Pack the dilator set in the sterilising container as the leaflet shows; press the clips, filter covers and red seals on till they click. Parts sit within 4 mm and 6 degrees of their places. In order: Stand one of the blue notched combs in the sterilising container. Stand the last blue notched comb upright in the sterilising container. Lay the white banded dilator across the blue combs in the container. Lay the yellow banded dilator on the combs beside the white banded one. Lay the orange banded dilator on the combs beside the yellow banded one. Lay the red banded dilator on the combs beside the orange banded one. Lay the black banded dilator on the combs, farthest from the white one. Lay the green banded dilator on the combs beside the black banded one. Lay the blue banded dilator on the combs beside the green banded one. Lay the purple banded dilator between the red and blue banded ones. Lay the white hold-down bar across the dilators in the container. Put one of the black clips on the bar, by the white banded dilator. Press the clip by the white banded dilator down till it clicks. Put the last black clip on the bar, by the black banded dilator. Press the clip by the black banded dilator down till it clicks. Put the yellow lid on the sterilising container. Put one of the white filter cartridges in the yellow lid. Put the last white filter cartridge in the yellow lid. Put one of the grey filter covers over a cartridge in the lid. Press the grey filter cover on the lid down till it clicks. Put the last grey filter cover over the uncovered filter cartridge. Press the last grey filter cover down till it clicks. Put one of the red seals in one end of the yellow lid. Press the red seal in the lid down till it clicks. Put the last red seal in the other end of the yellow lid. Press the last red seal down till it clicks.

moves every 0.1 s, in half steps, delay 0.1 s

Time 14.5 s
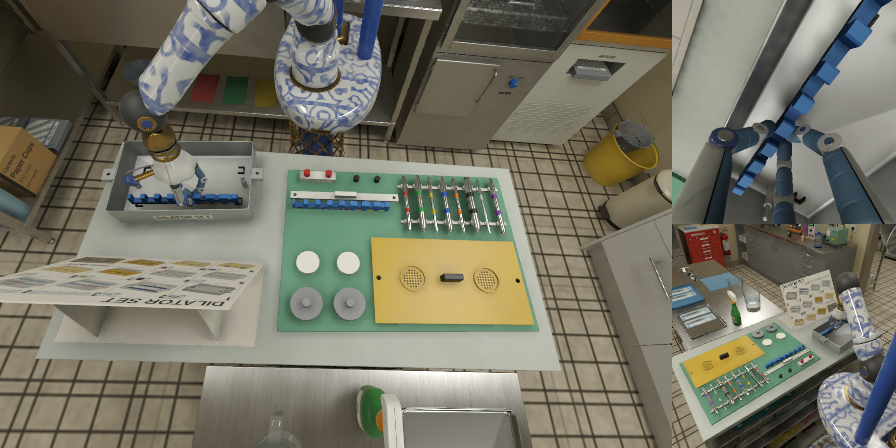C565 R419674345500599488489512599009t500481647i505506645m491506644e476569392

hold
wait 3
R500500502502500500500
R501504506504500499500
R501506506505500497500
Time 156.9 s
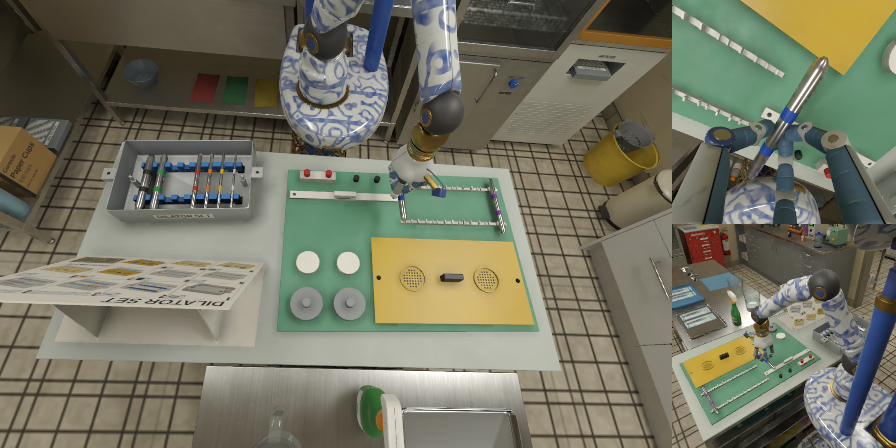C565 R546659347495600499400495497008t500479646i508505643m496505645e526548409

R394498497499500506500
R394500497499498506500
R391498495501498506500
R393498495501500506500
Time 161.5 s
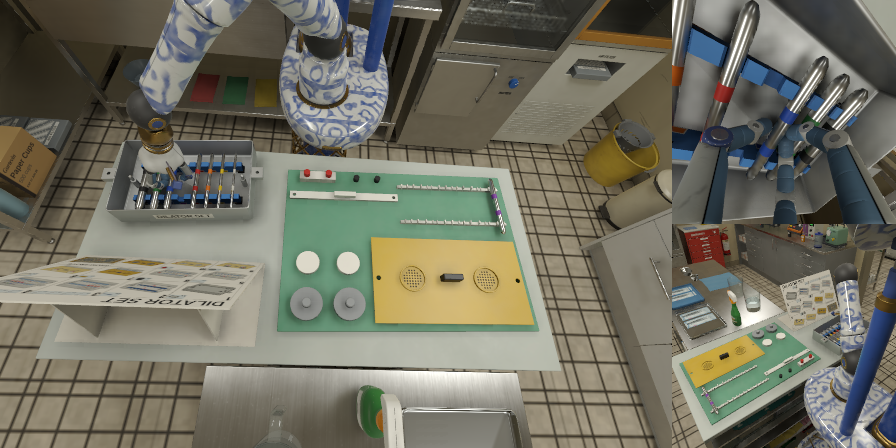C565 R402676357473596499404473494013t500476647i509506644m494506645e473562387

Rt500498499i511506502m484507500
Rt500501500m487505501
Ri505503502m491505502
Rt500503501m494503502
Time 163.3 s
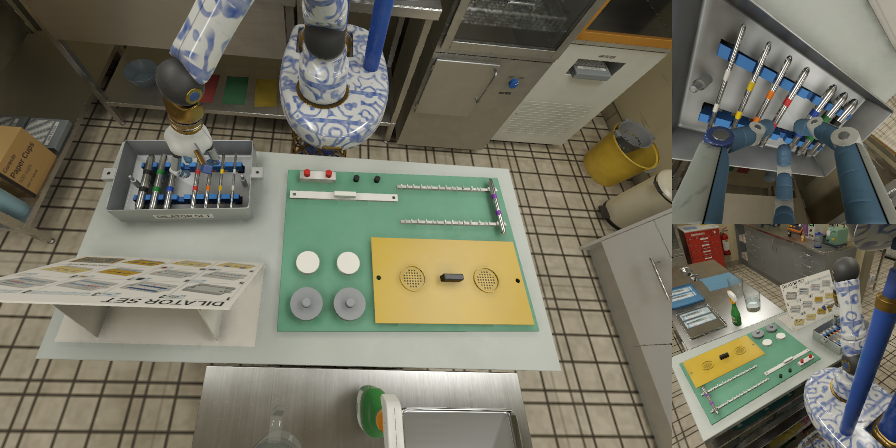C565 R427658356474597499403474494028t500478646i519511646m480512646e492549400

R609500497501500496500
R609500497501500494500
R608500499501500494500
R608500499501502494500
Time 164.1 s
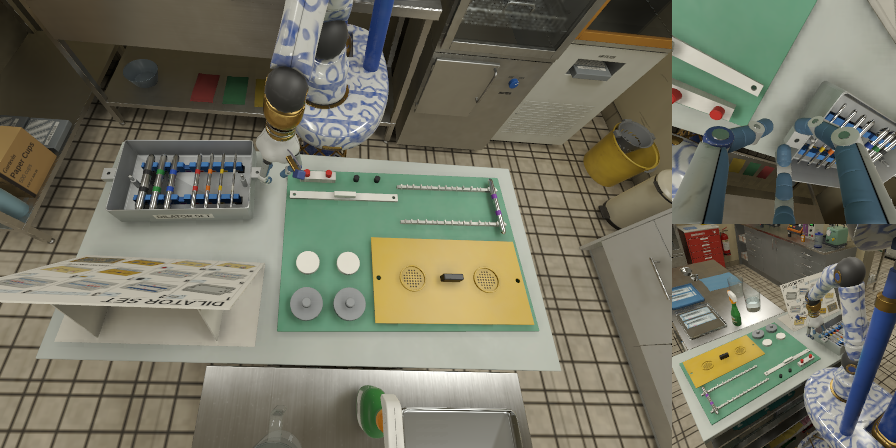C565 R475658354481598499402481495030t500477646i520511647m480512646e505543414

R607498497501500494500
R609500497
R609500495499500494500
R609500497501502494500
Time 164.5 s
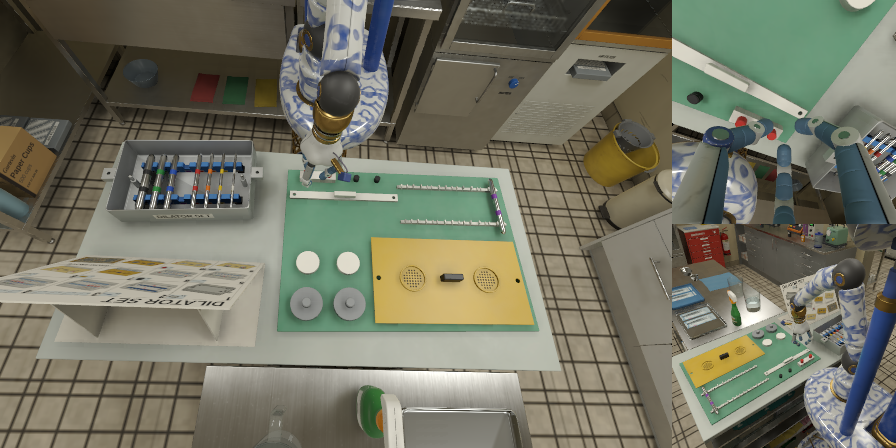C565 R500657354484599499401484495030t500477646i520511647m480512646e510542416

R607500497501502494500
R607498495499500494500
R605498495499500494500
R605500497501500494500
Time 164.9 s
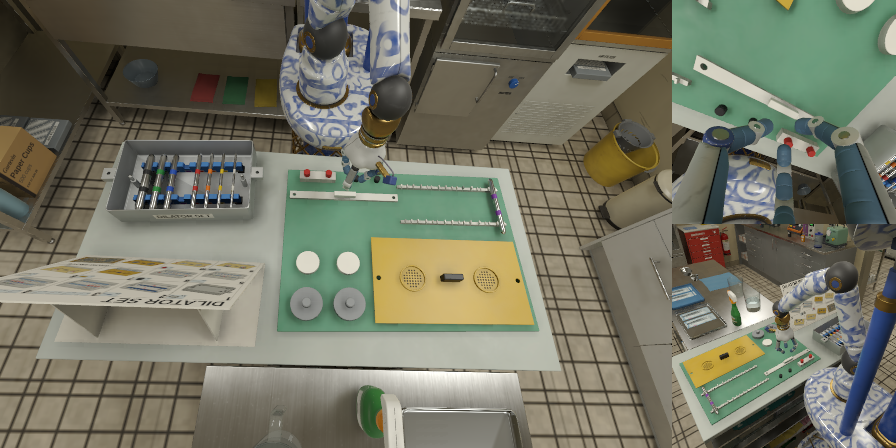C565 R524657353487599499401487496030t500477646i520511647m480512646e516544415

R609500497501500494500
R609500495501500494500
R607500495499502494500
R607500497499502494500
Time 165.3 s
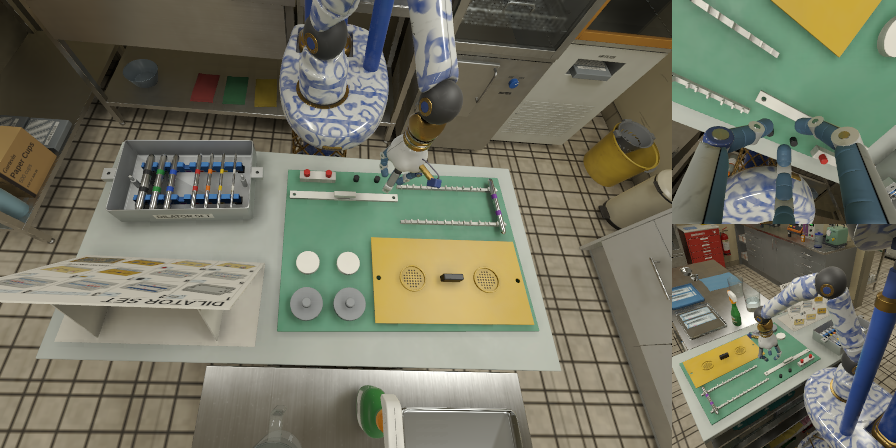C565 R548657352490600499401490496030t500477646i520511647m480512646e525547412

R607498497501500494500
R607500495501500494500
R609500495499500494500e555532490
R607500497499500494500
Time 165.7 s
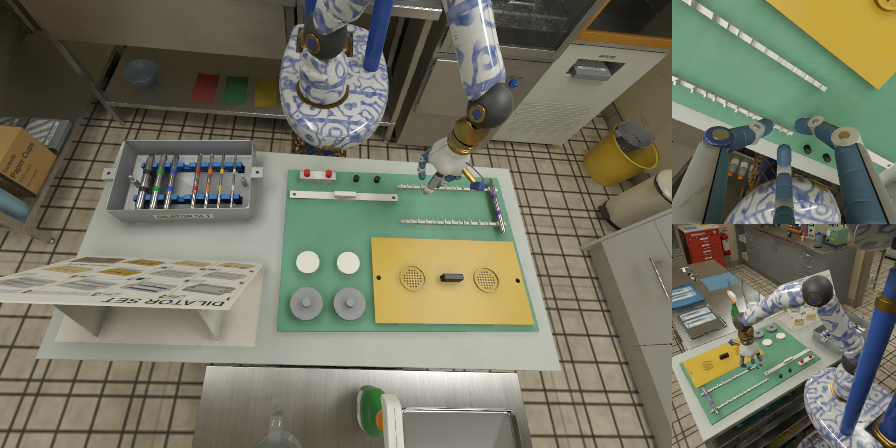C565 R573657351494600500400494497030t500477646i520511647m480512646e536553408

R607500497499500494500
R607500495
R607502495499500496500
R607506495499500494500
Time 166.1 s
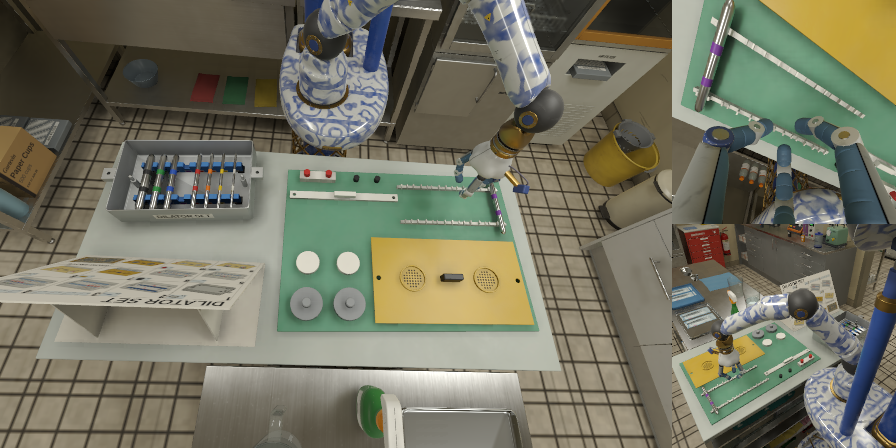C565 R597657350496600499400496497030t500477646i520511647m480512646e549562405

R601516494
R593528496499500496500
R568538496
R536542496
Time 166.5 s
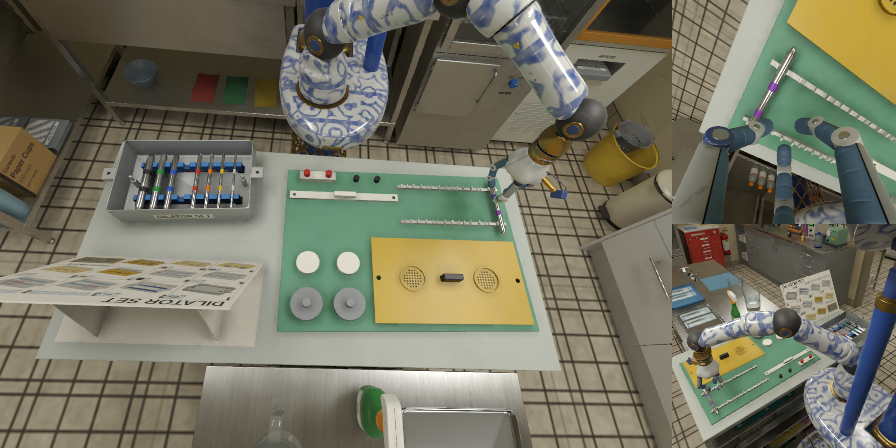C565 R620661350498600499400498497030t500477646i520511647m480512646e561576401

R512534498
hold
R500502500
hold
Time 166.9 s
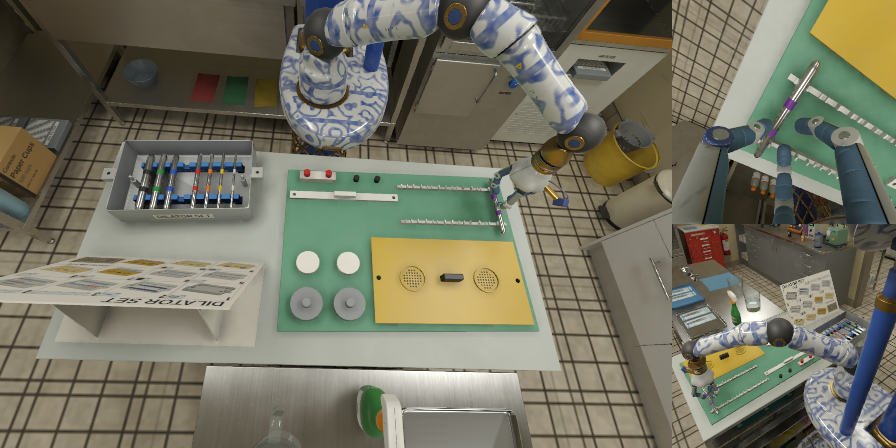C565 R625668349499600499400499497030t500477646i520511647m480512646e565583400

hold
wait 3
R500518498
R500538498
R500542498500502500500
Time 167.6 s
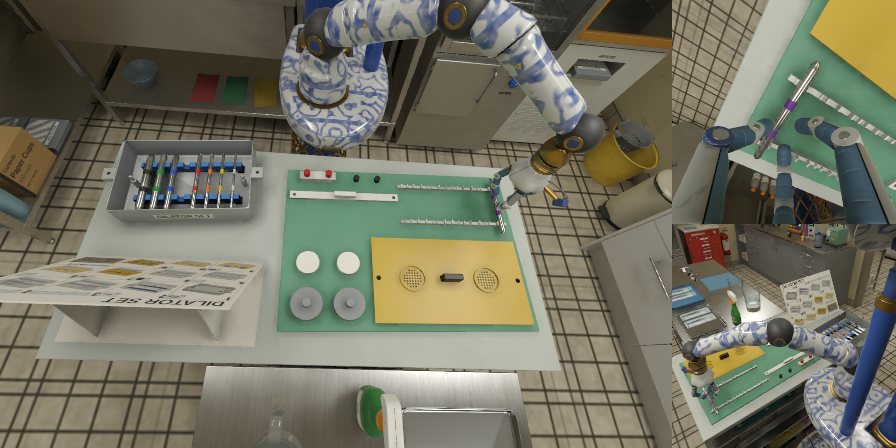C565 R625669349499600499400499497030t500477646i520511647m480512646e565583399

R498536498
R498520500
hold
hold
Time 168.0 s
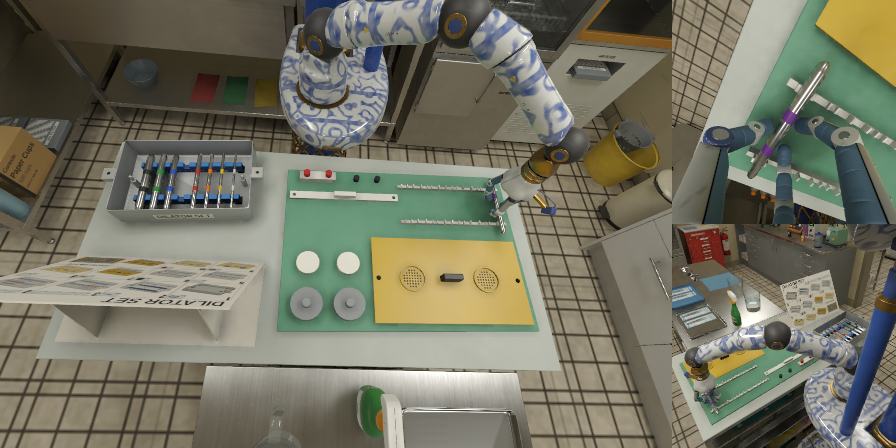C565 R625677349499600499400499498030t500477646i520511647m480512646e566586399

Rt500503500i497499500m502499500
Rt500505500i495497500m504498500
Rt500505500
Rt500505500i495497500m504497500
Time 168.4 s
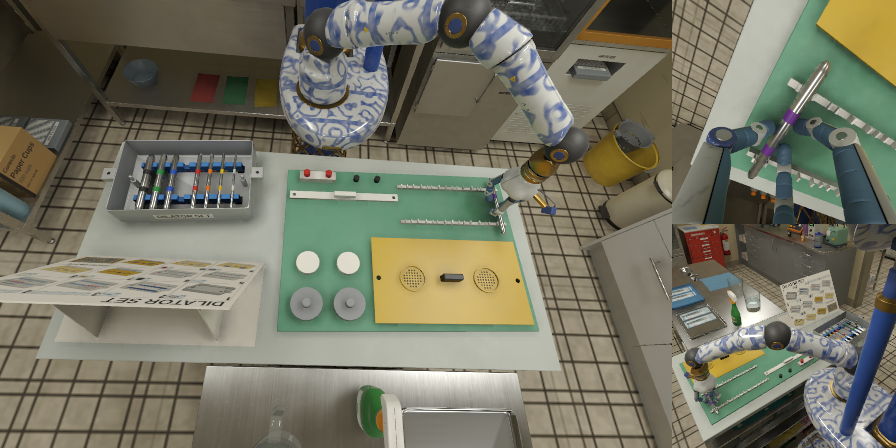C565 R625677349499600499400499498024t500481647i517510647m482510647e566586399

Rt500499500i495497500m504497500
Ri499500500m504497500
Ri500500499m505497500
Rm505497500
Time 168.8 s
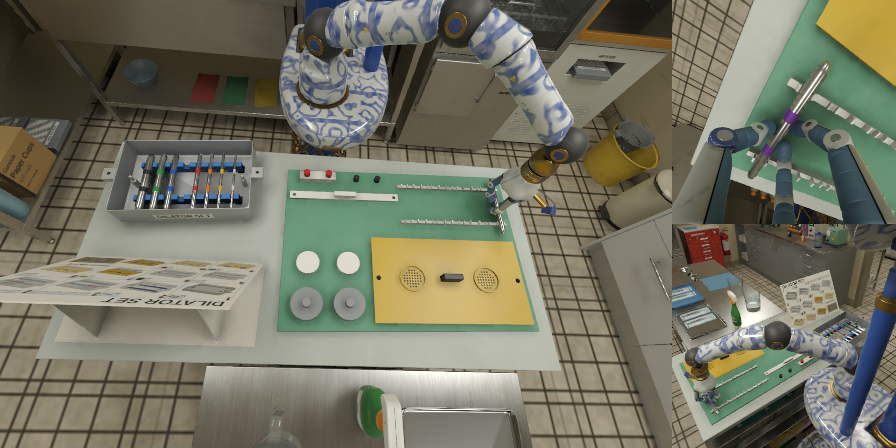C565 R625677349499600499400499498019t500480647i514508647m486508647e566586399

Rm505497500
Rm506496499
Rm506496499
Rm506495499
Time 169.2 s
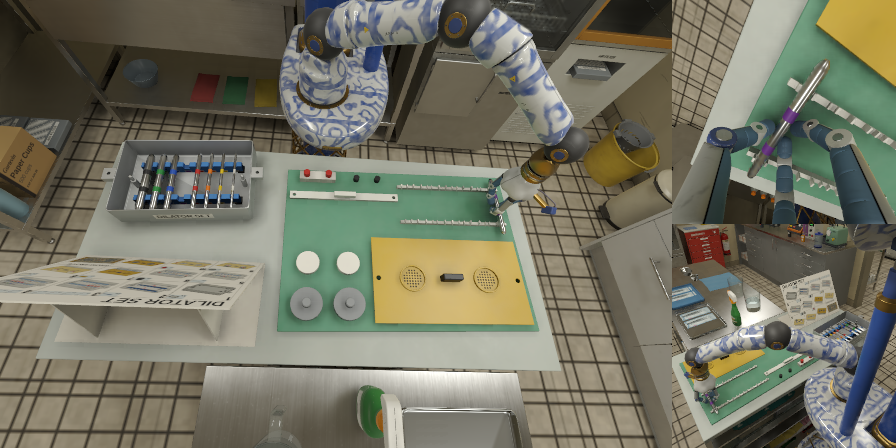C565 R625677349499600499400499498016t500480647i514509647m491507648e566586399

Rt500504498i496497498m505496496
Rt500509496i490494495m510492492
Rt500514494i485491491m515489488
hold
